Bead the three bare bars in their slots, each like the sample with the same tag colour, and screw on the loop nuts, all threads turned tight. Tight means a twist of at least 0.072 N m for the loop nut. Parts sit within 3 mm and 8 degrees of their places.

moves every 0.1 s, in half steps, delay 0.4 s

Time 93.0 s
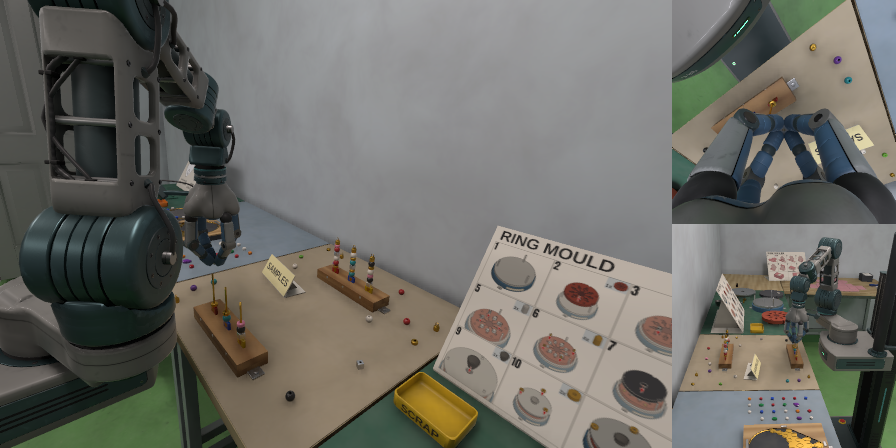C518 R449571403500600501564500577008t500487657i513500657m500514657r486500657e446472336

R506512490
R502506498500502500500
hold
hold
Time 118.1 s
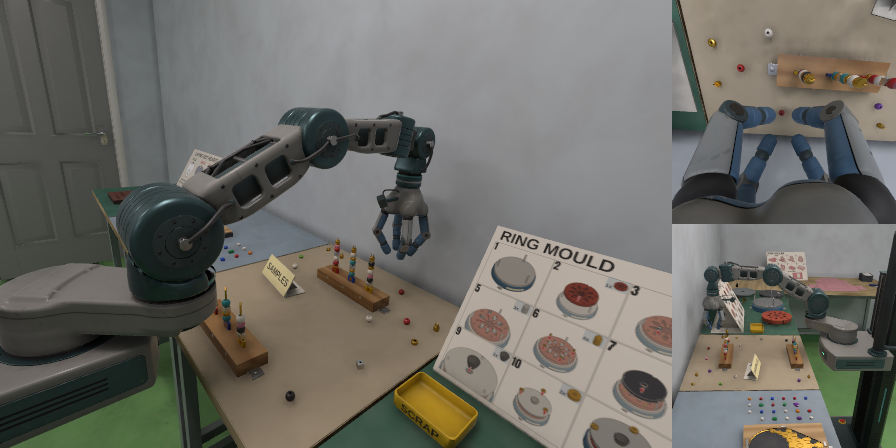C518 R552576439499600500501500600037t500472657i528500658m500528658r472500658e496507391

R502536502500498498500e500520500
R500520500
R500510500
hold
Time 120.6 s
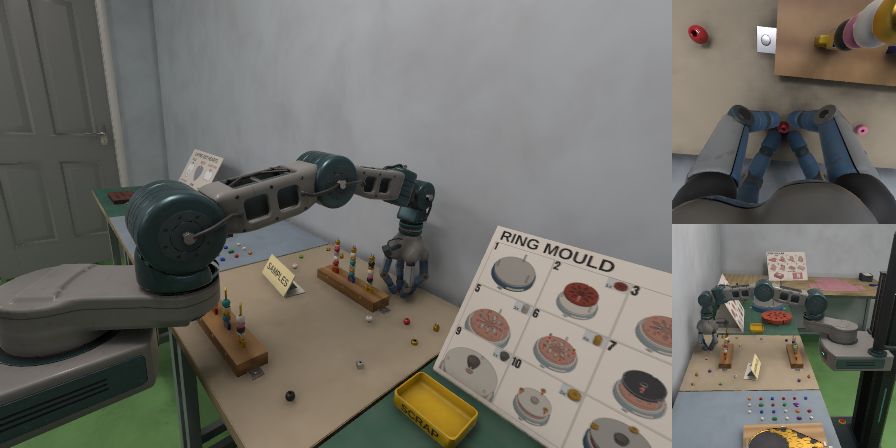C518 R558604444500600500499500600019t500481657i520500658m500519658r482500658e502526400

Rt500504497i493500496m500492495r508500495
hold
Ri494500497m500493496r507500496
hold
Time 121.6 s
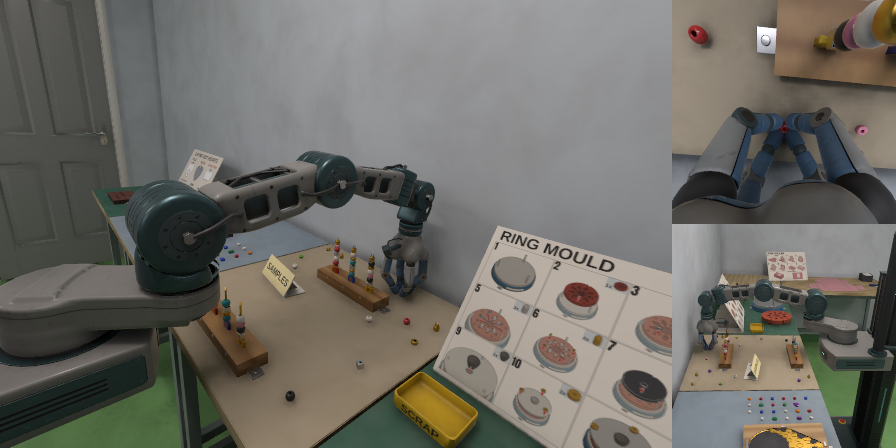C518 R557604444500600500499500600011t500485657i516500657m500514658r486500658e502526400

R482406493e487450477
R469398487500502500500
R451402482
R433414475
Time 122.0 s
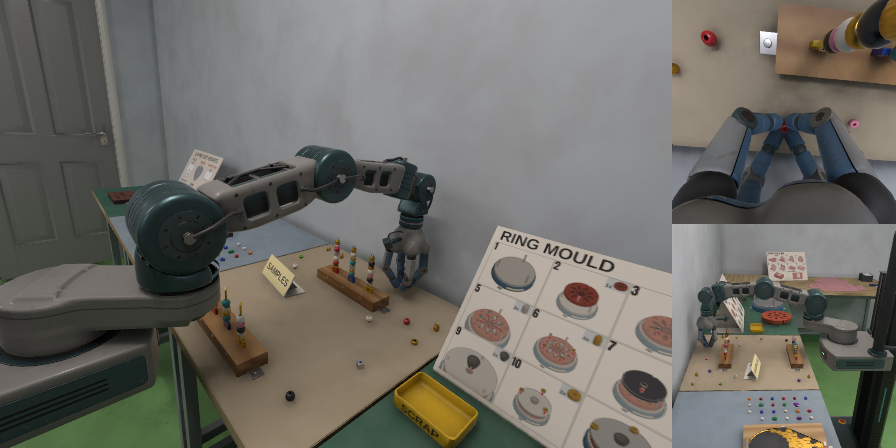C518 R557598444500600500499500600011t500485657i516500657m500514658r486500658e502523399

R421426470500502502500
R412442466
R404456463498502502500
R396474461498502502500
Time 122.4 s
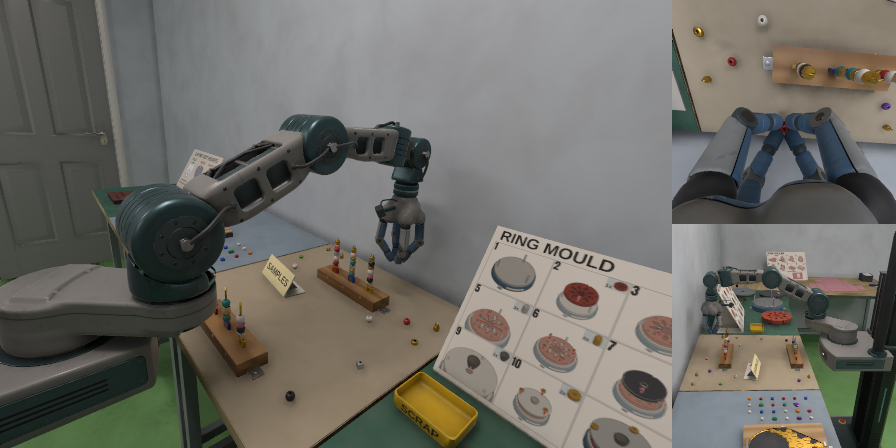C518 R549577441501600500500500600011t500485657i516500657m500514658r486500658e496509393

R394488461500502502500
R394496459e439464435
R394500459500502502500e441470439
R392502459e441466443
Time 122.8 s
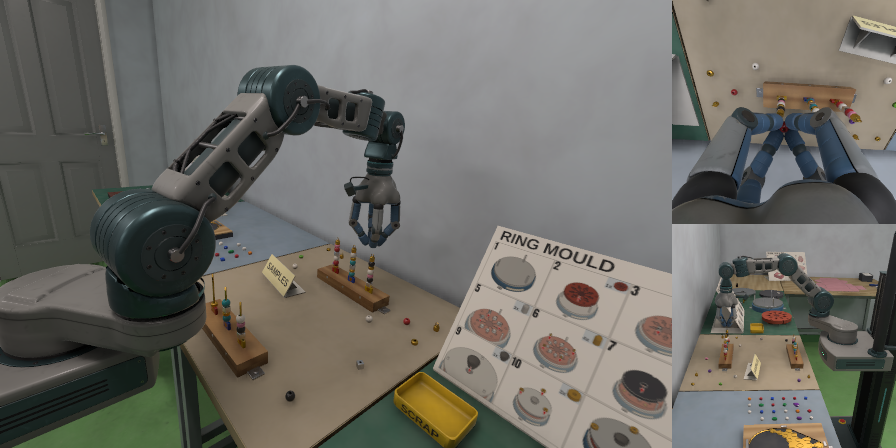C518 R530566433501600500502500600011t500485657i516500657m500514658r486500658e484494381

R392504461498502504500
R392504461
R394506461500502502500
R394506461500502502500
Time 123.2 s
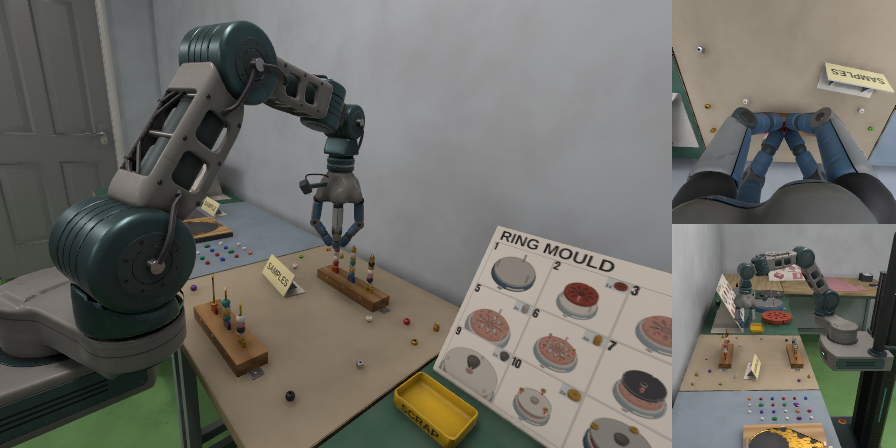C518 R508565424501600501503499600011t500485657i516500657m500514658r486500658e470484367

R394508461
R394508461
R394510459500502502500
R396514461
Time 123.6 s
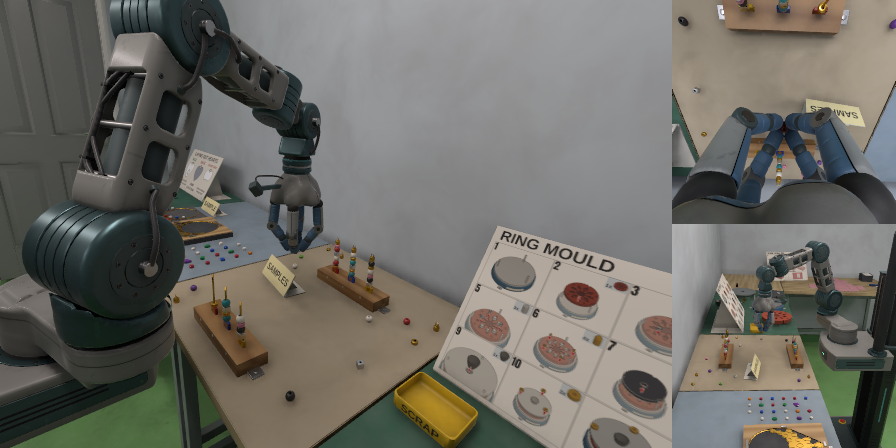C518 R485566416501600501505499600011t500485657i516500657m500514658r486500658e458477355

R404516463498502502500
R423518472498502502500
R443518479
R469516489
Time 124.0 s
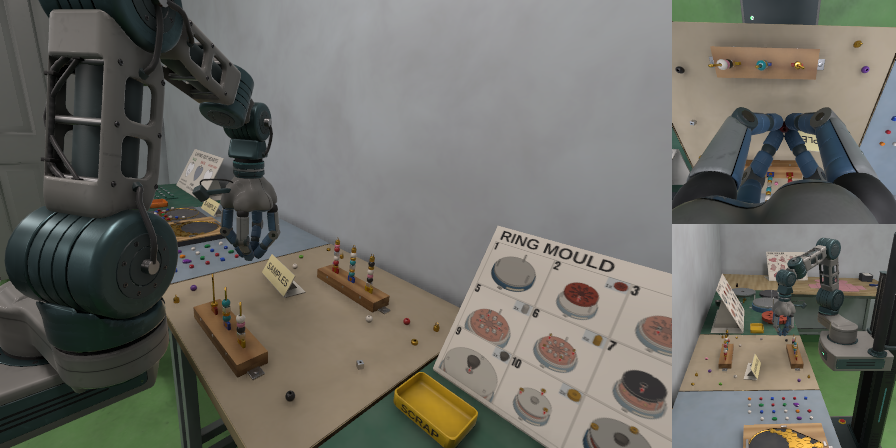C518 R460569407501600501506499600011t500485657i516500657m500514658r486500658e447473342

R486512495500500502500e510500502
hold
hold
R500500500
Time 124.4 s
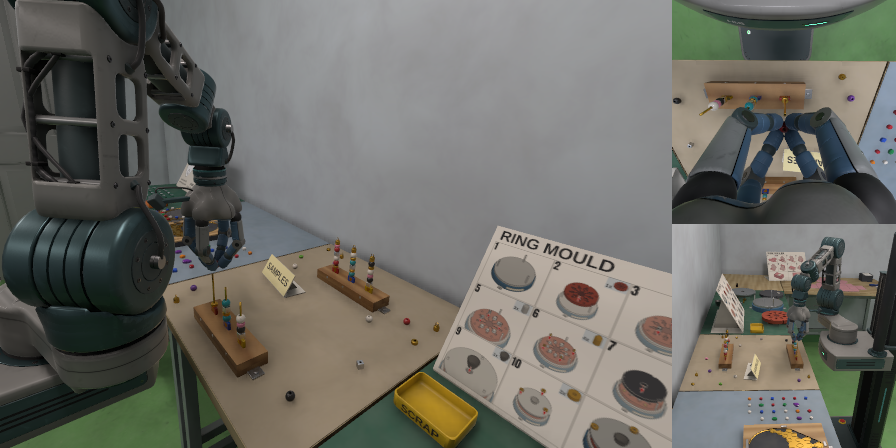C518 R448572402501600500507500600011t500485657i516500657m500514658r486500658e445472338

hold
hold
hold
R500506498
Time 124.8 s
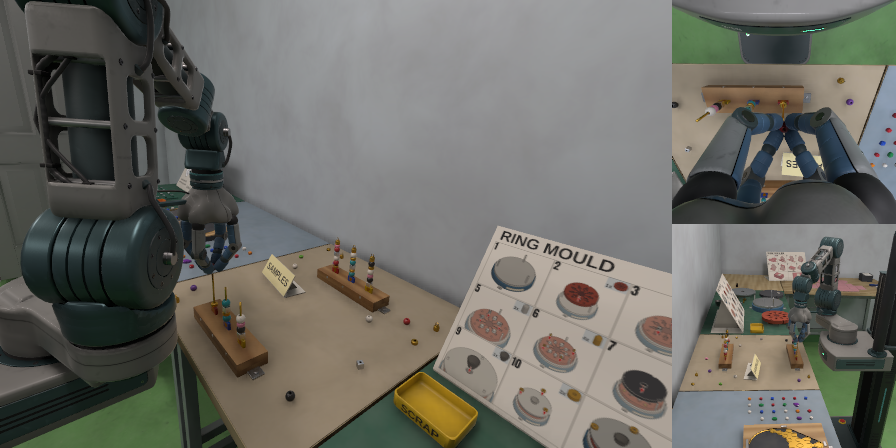C518 R447573402500600500507500600011t500485657i516500657m500514658r486500658e446472339

R502512498
R500516498
R500518500
R500528500
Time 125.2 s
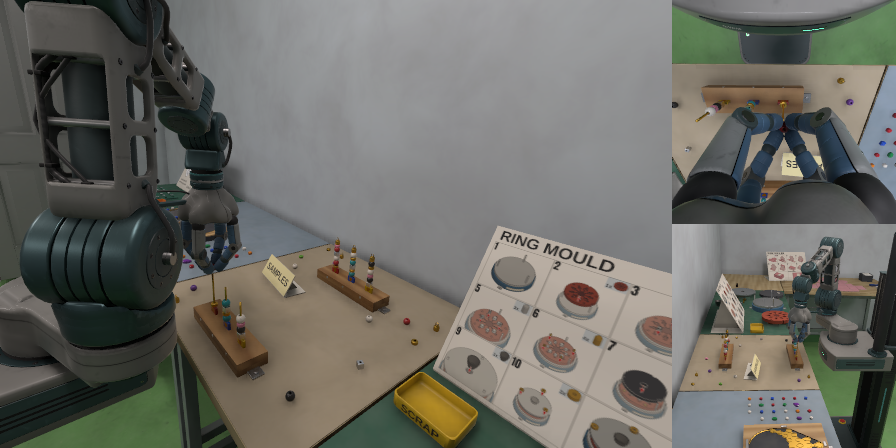C518 R447573402500600500507500600011t500485657i516500657m500514658r486500658e447472339

R500540500t500503499i493500496r506500497
R500552500
R500556500
R500550500
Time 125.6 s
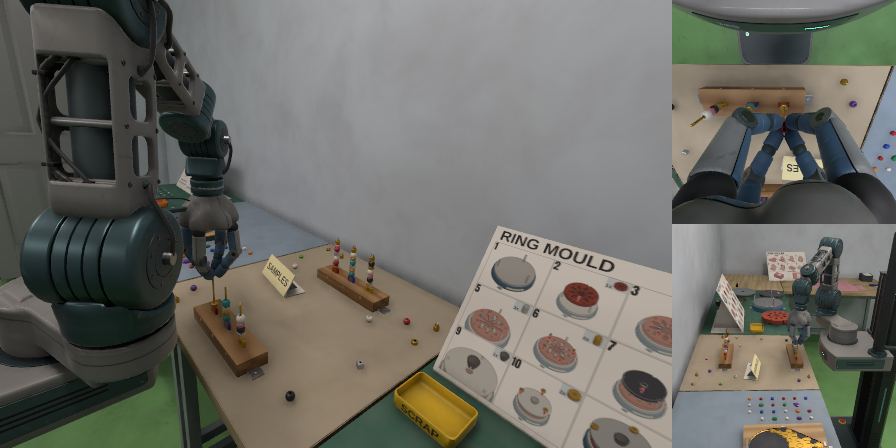C518 R447577401500600500507500600011t500485657i516500657m500514658r486500658e447473340

R500536500
R500520500
hold
hold
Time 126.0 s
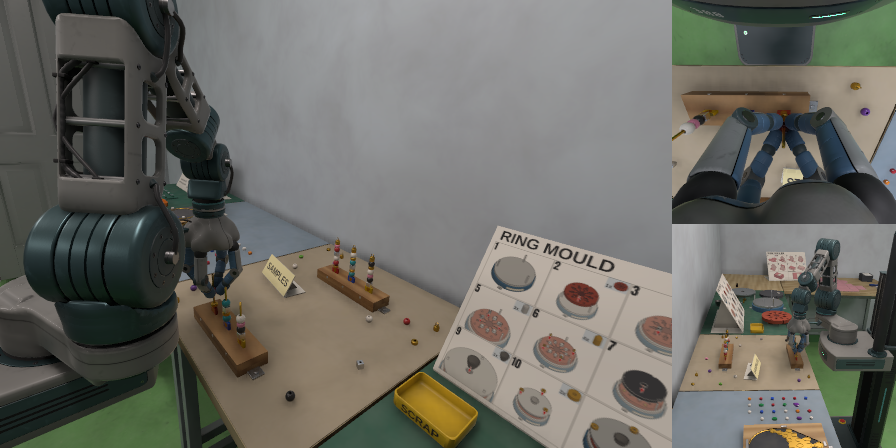C518 R447588401500600500507500600011t500485657i515500657m500514658r486500658e447474347

hold
R500500500t500502499i497500498m500497498r503500498
Rt500501500i501500500m500501500r501500500
Rt500498500i502500500m500502500r498500500
R500496500t500495500i504500500m500504500r496500500
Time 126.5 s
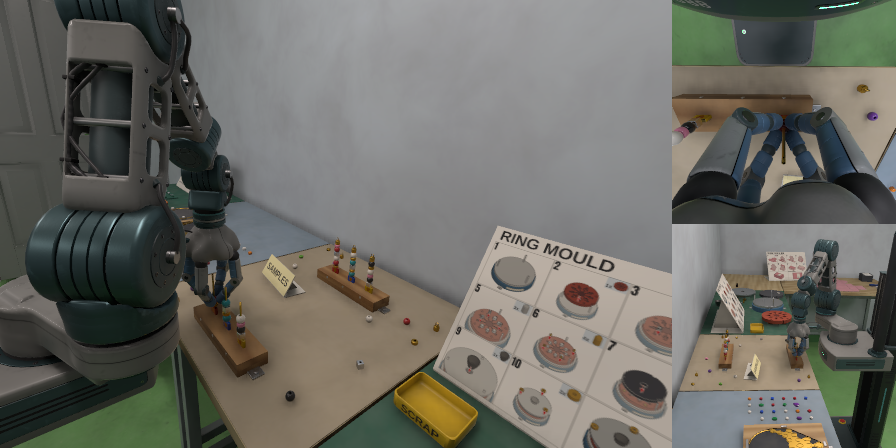C518 R447592401500600500507500600011t500485657i515500657m500514658r486500658e447475351

R500476500t500489500i510500500m500511500r488500500
R500452500t500489500i510500500m500512500r487500500
R500434500m500509500r490500500
R500426502t500497500r496500500
R504440508
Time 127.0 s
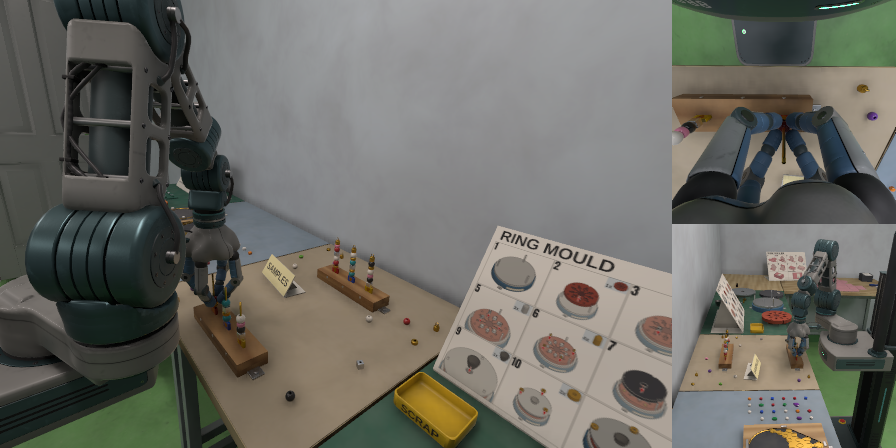C518 R447591401500600500507500600015t500483657i518500657m500517658r484500658e447475351

R509462518
R522484543
R533496566
R542506584
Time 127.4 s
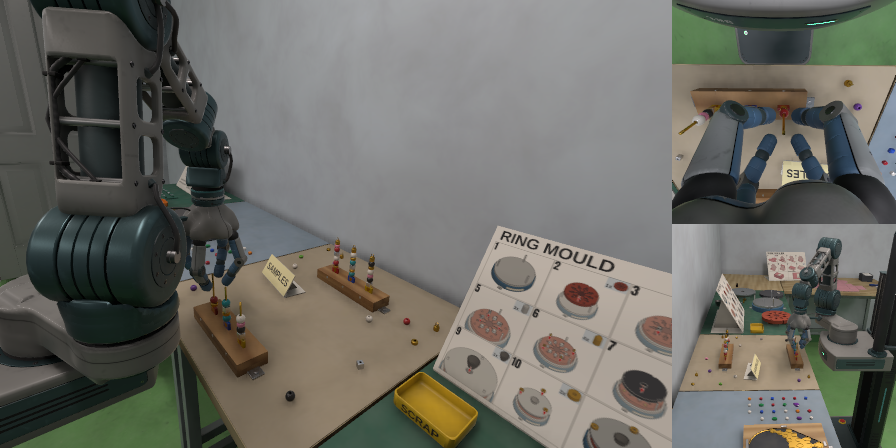C518 R447579402500600501507499600037t500472658i527500657m500528658r472500658e447473342

R546510594
R547514598
R547518598e522530593
R548520596e522536589
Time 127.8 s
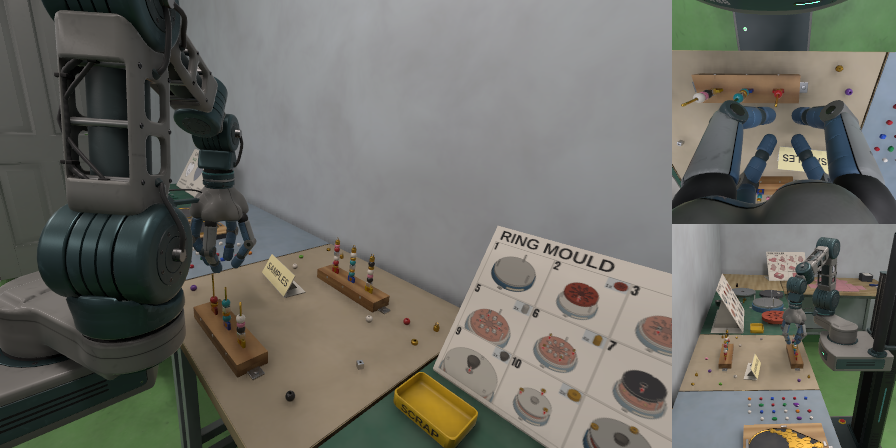C518 R451574410500600500507500600037t500472658i528500657m500528658r472500658e449473347

R548522594
R548526596
R545528598
R546532596
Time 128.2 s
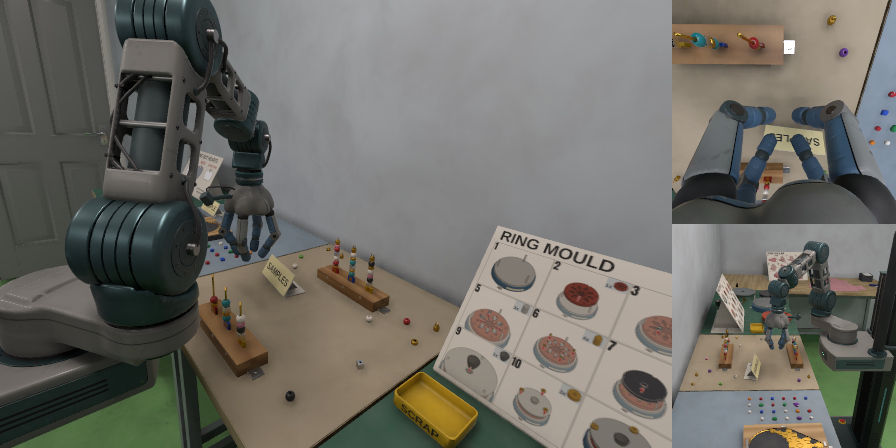C518 R461576430500600499507501600037t500472658i528500657m500528658r472500658e454478367

R546536592
R542542586
R536548578
R525548555
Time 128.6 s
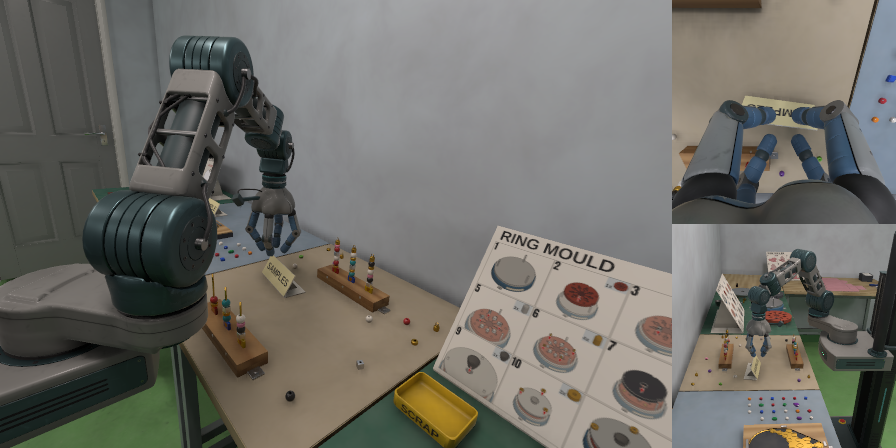C518 R471582451499600499507501600037t500472658i528500657m500528658r472500658e459486387

R515544531
R507530512e505526514
R502518504502502500500
hold
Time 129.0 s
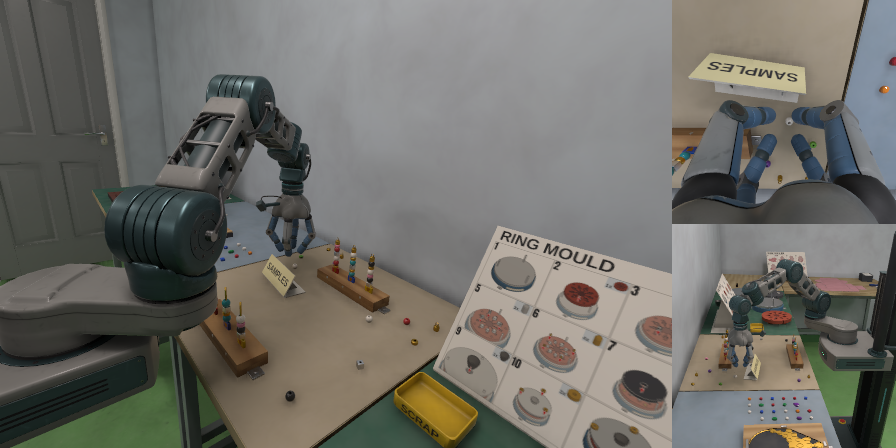C518 R480590469499600499507501600037t500472658i528500657m500528658r472500658e464497405

R500502500
hold
hold
R498512500
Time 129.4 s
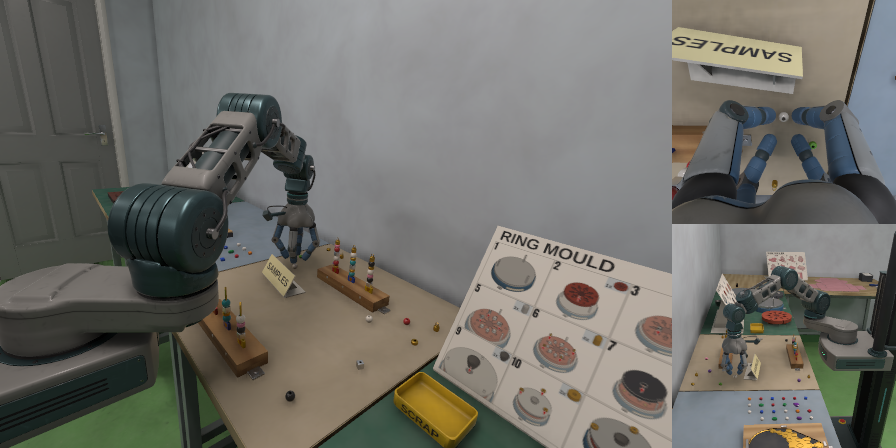C518 R482597473500600500508500600037t500472658i528500657m500528658r472500658e466502410

R498526500
R498532500
R500528498
R500518500500498498500
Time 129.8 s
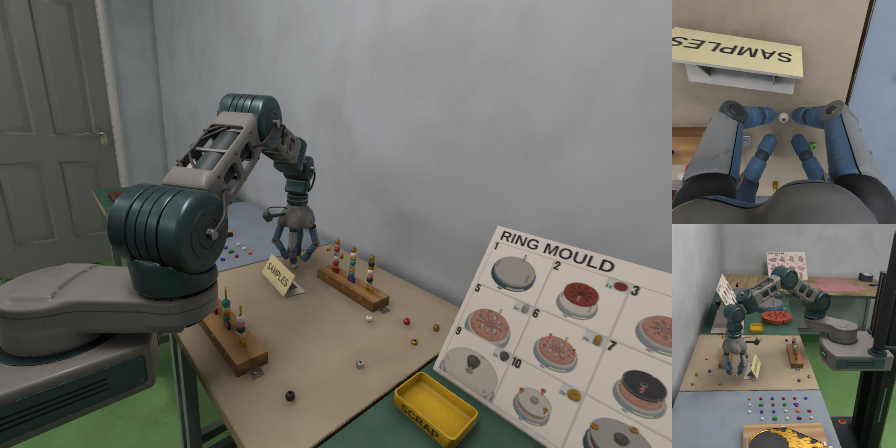C518 R482598473500600500508500600037t500472658i528500657m500528658r472500658e466502410

R500508500
R498502500500500500500
hold
hold
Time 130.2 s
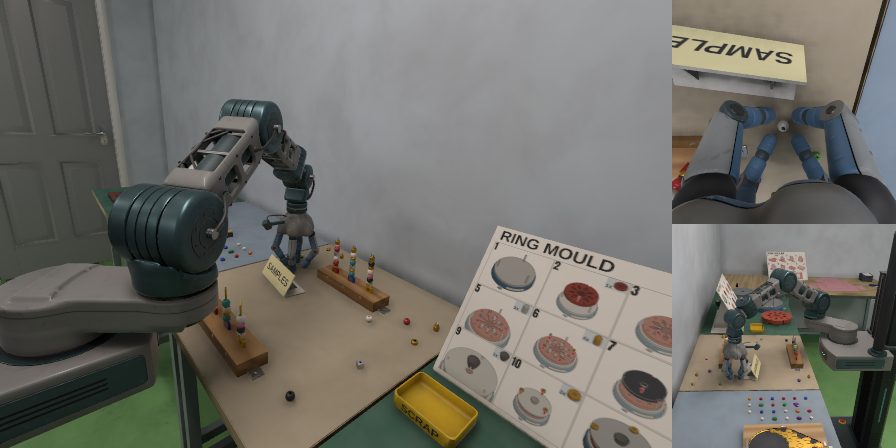C518 R482604473500600500508500600037t500472658i528500657m500528658r472500658e466505411

Rt500505500i496500501m500495500r506500500
hold
R500502500t500505500i495500500m500495500r506500500
Rt500505500i494500500m500494500r506500500
Rt500505500i494500500m500495500r506500500
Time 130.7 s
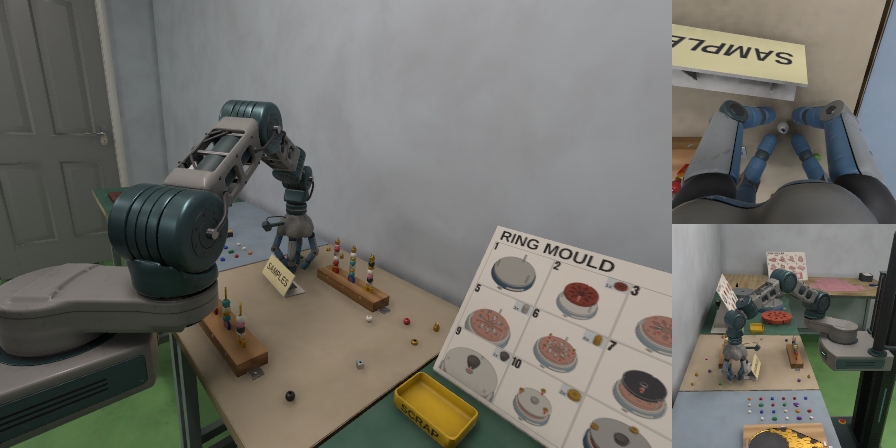C518 R482604473500600500507500600037t500472658i528500657m500528658r472500658e466505411

Rt500505500i495500500m500494500r506500500
Rt500505500i494500500m500494500r506500500
Rt500505500i494500500m500494500r506500500
Rt500505500i494500500m500494500r506500500
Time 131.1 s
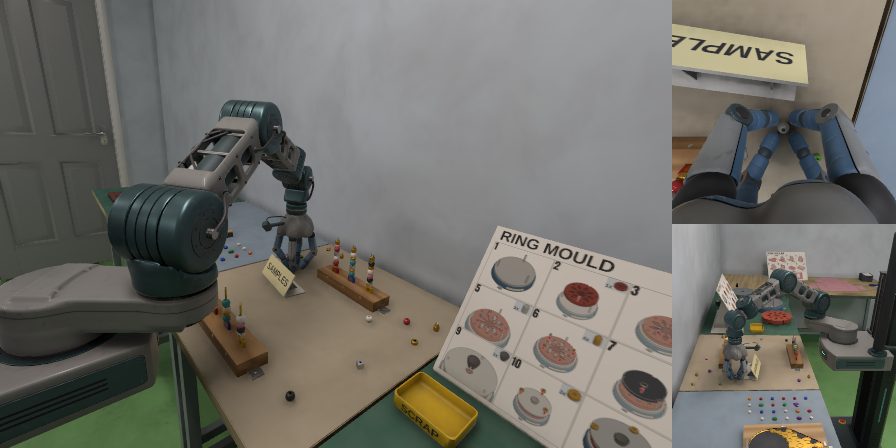C518 R482604473500600500508500600024t500479658i522500658m500522658r479500658e466505411

Rt500502499i497500498m500497498r504500498
Rt500504497i493500495m500493495r508500495
hold
Ri493500496m500493496r507500496
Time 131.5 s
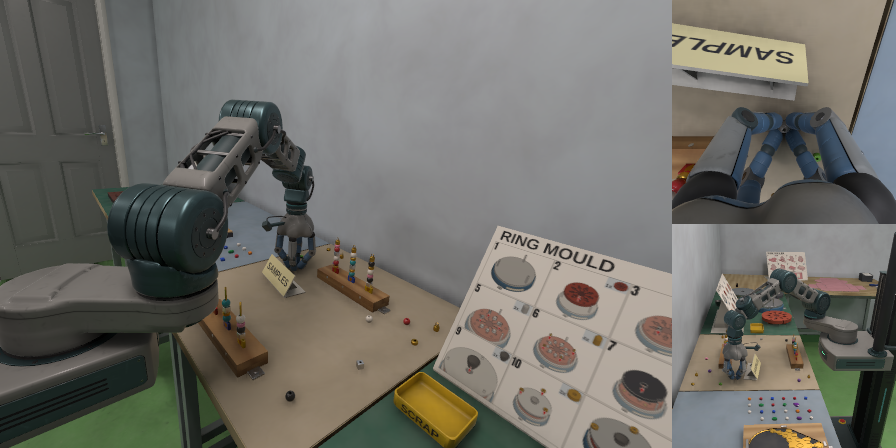C518 R482604473500600500508500600013t500484658i516500658m500516658r484500659e466505411

Rm500494497
hold
hold
R500478500
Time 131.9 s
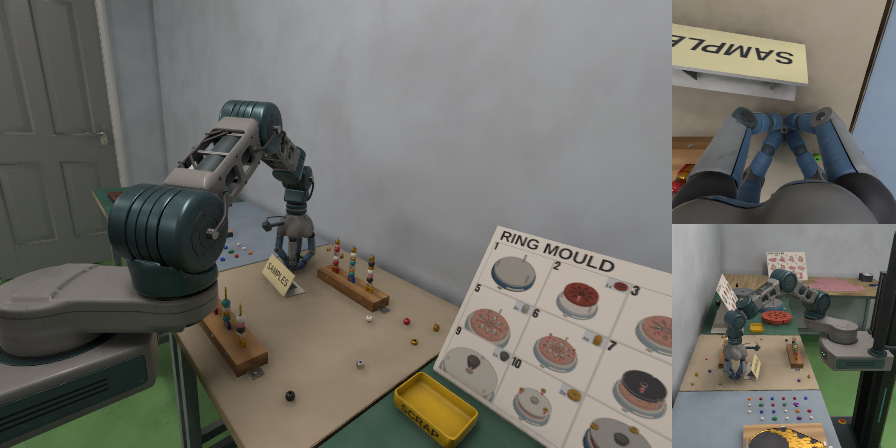C518 R482604473500600500508500600012t500484657i516500657m500515657r485500658e466505412

R498456496
R491440482
R482438461
R469440436
R462446418
R456452408
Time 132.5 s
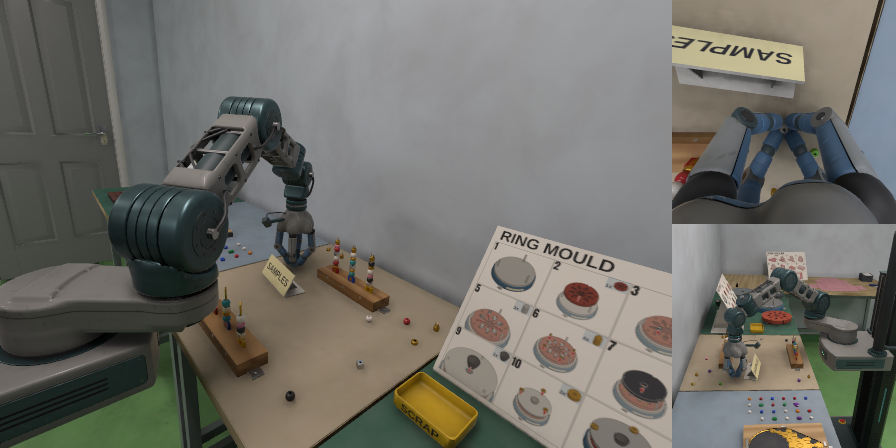C518 R482600473500600500507500600012t500484657i516500657m500515657r485500658e466503410

R454458406
R452464404e472460407
R453468402
R451470402
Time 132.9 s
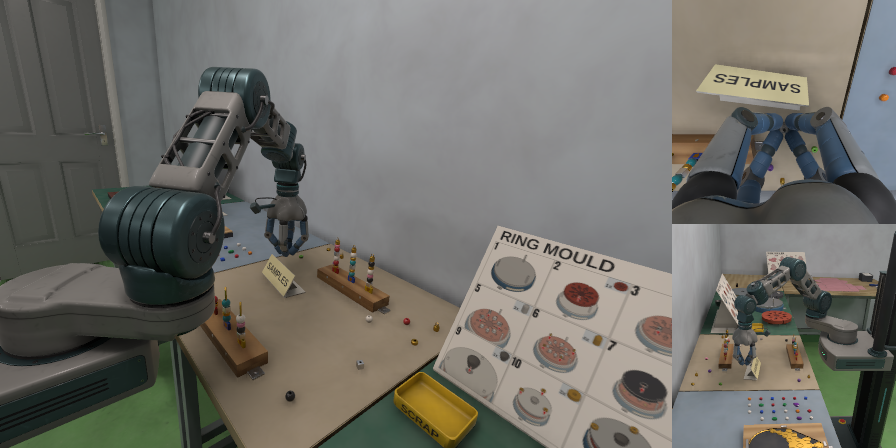C518 R476588461500600501508499600012t500484657i516500657m500515657r485500658e462491397

R451472402
R451476402
R453478402
R452480404
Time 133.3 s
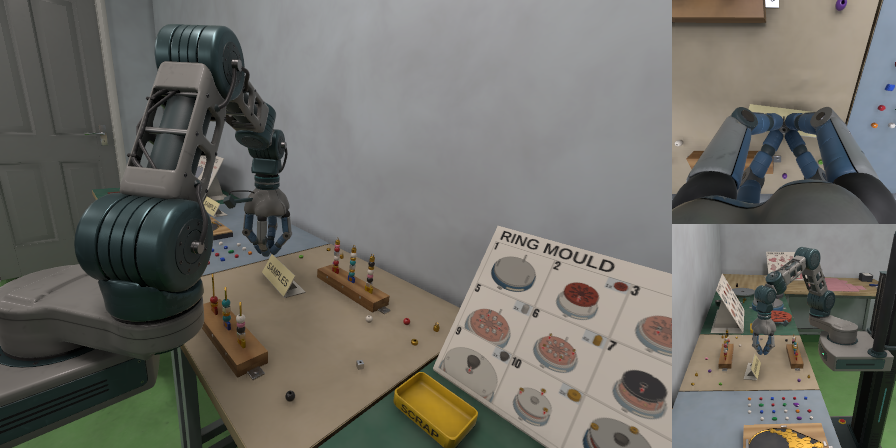C518 R466580440501600501508499600012t500484657i516500657m500515657r485500658e456482376

R454484408
R462492424
R473498443
R484504467
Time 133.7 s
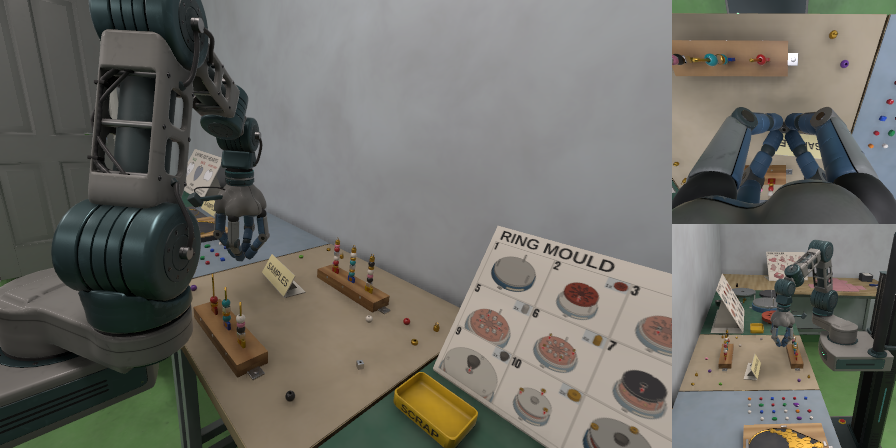C518 R456574420501600501508499600012t500484657i516500657m500515657r485500658e450475355

R493508486
hold
hold
hold
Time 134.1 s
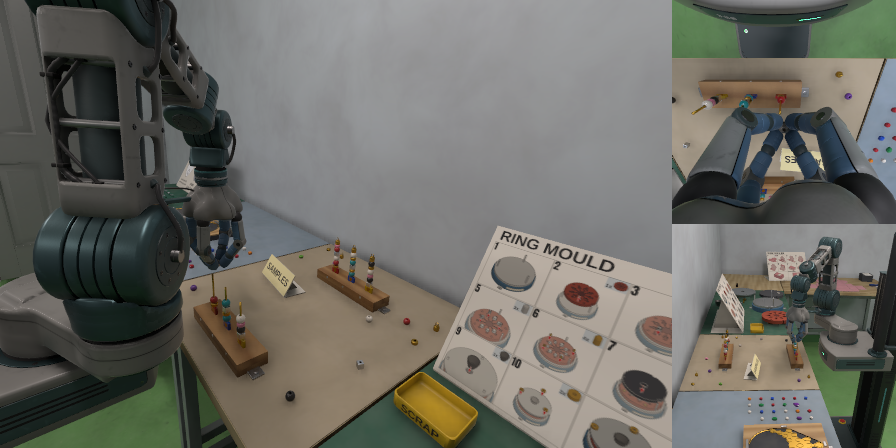C518 R448572403501600501508499600012t500484657i516500657m500515657r485500658e448472339

R500506500
R500514500e492500508
R500516500
R500516500
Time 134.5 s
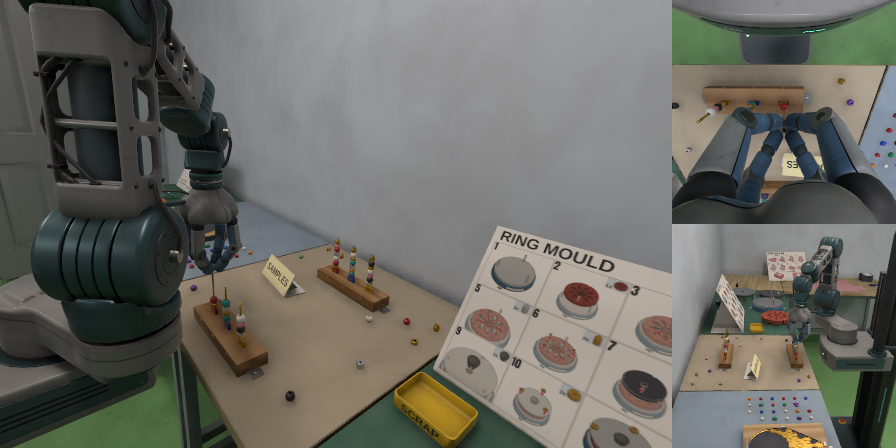C518 R447573401500600500508500600012t500484657i516500657m500515657r485500658e447472338

R502522500
R500532500
R500540500
R500544500
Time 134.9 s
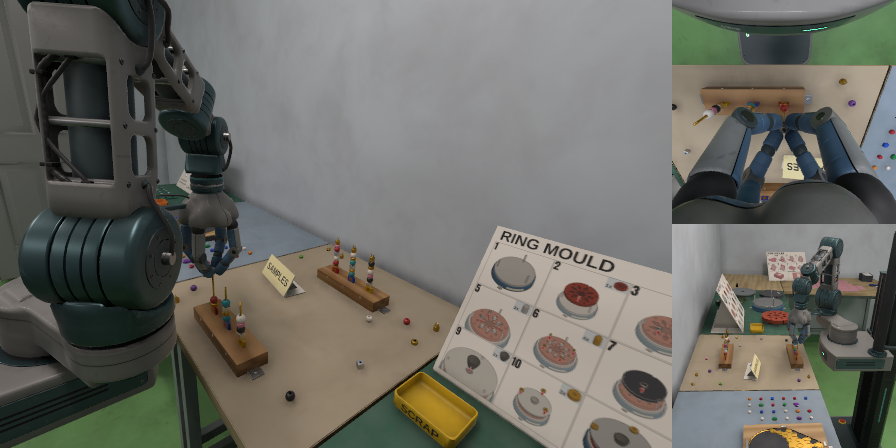C518 R447576401500600500508500600012t500484657i516500657m500515657r485500657e446472340

R500540500
R500528500
R500514500
hold
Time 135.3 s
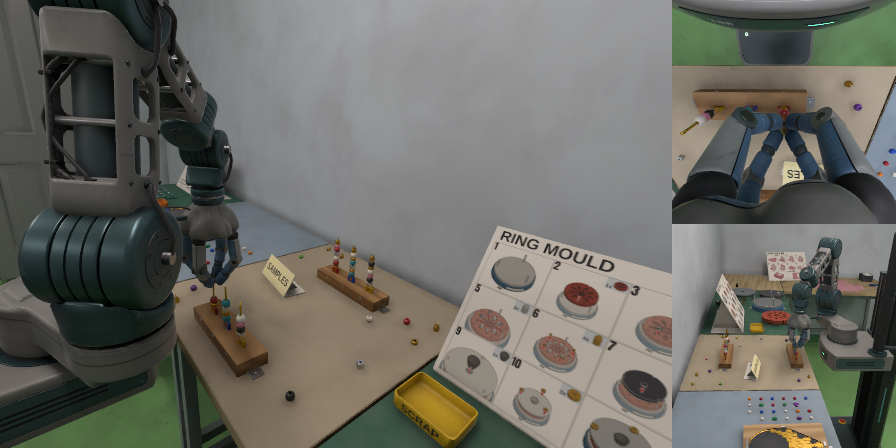C518 R447583401500600500508500600012t500484657i516500657m500515657r485500657e447473346

hold
hold
R500502500t500502499i497500499m500497499r503500499
Rt500501500i499500500m500501500r499500500
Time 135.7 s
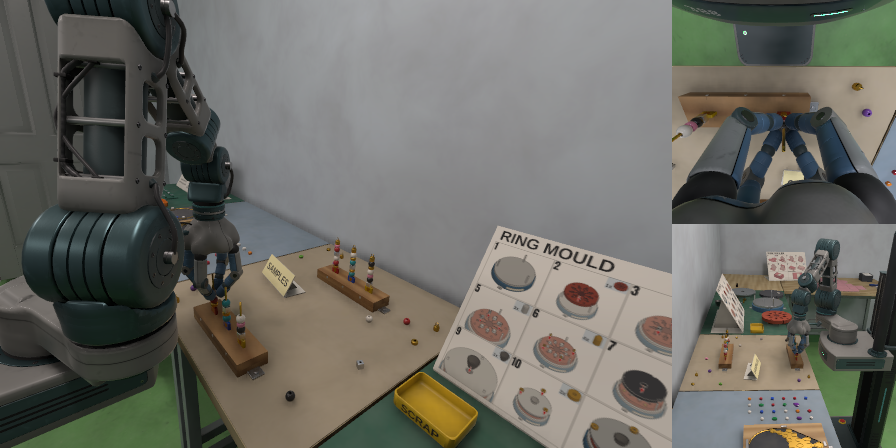C518 R447588401500600500508500600012t500484657i516500657m500515657r485500657e447474348

R500500500t500498500i502500500m500502500r498500500
R500494500t500496500i504500500m500504500r496500500
R500476500t500489500i511500500m500510500r489500500
R500456500t500489500i511500500m500510500r489500500
R500440500t500492500i508500500
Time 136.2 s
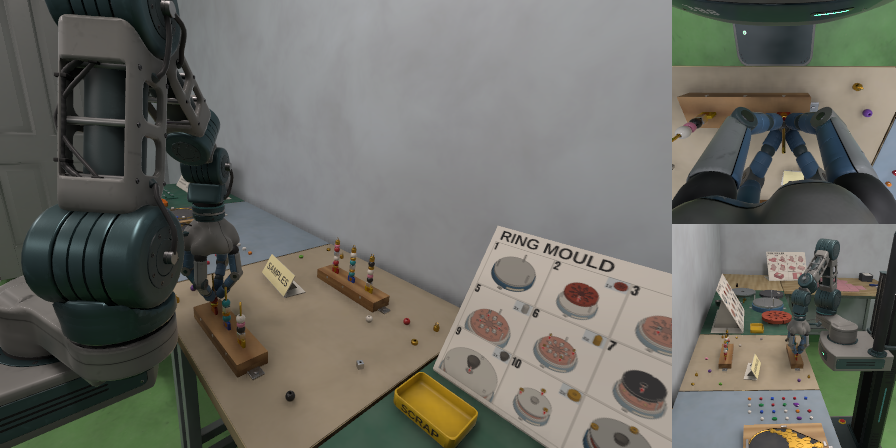C518 R447588401500600500508500600014t500484657i517500658m500517657r484500658e447474348

R502436500t500497500
R514452495498498500500
R531472489498496500500m500501500
R557492481500492500500
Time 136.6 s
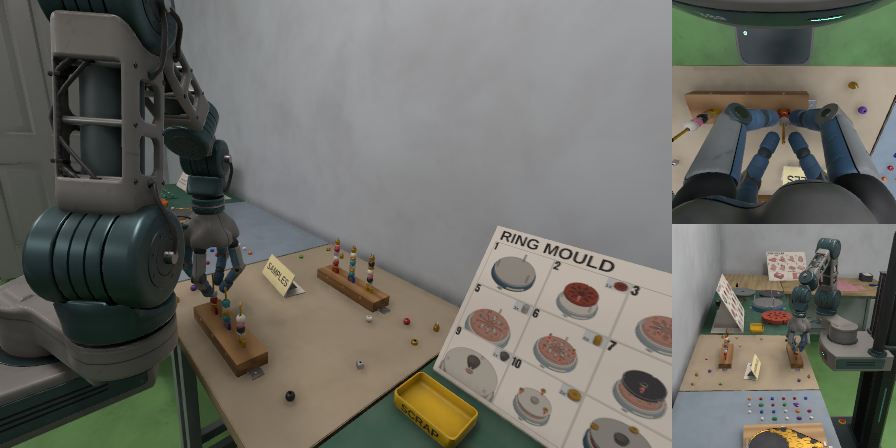C518 R447583401500600500507500600030t500475657i525500658m500524657r476500658e447473345

R579504472500490500500
R592514466500488500500
R596520464500486498500
R598524465500486498500
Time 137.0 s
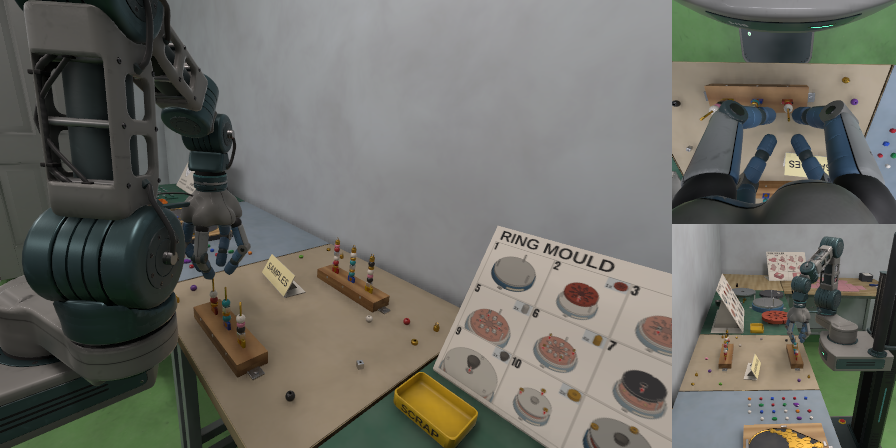C518 R450573400500600500506500600037t500472657i528500658m500527657r472500658e447472338

R598526465500486498500
R598528465498486498500
R598530465498486498500
R596530464500486498500
